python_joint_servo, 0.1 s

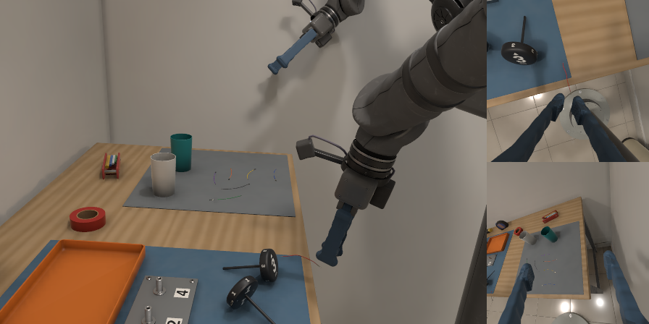R joints 156 18 113 136 74 71 -152, 349 -521 237, 74 7 -67, -15 -95 -28, 124. L joints 105 22 -129 119 -120 52 47, 431 38 26, 14 -19 -97, -65 -75 6, 14. Camera 734 589 403, -25 -90 -35, -97 25 5
right.servo_j([2.718, 0.318, 1.964, 2.366, 1.292, 1.239, -2.653])
right.gripper.move(0.124)
left.servo_j([1.827, 0.387, -2.249, 2.078, -2.091, 0.905, 0.824])
left.gripper.move(0.014)

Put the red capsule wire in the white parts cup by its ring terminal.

right.servo_j([2.717, 0.317, 1.964, 2.367, 1.295, 1.238, -2.653])
left.servo_j([1.710, 0.526, -2.221, 2.179, -2.434, 0.887, 1.075])
